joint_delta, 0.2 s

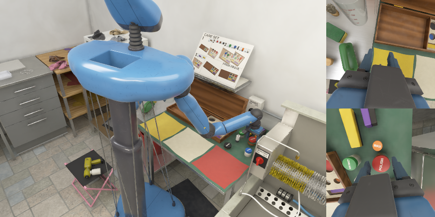R joints 43 24 83 5 -97 -27, 475 -559 912, 19 -6 -98, -27 -96 0, 63. L joints -14 -6 139 1 -99 -2, 442 130 1027, 54 -16 -83, -28 -96 0, 44. Torso joints 722. Base. Camera -844 -687 1949, 70 44 -56, 53 -85 0

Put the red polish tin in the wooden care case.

R501499501500500500494 B500500500
